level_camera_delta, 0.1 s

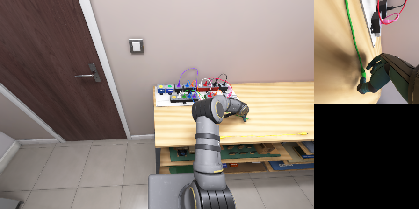R 554 636 482, 56 79 -27, 44 0 90, 16, tips 14 18 91, 14 57 92, 5 37 63. Base. Camera 645, 0 73 68, 100 0 0

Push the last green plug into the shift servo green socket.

R504506498500500500494t501504500i501495500m500500501 B500500500
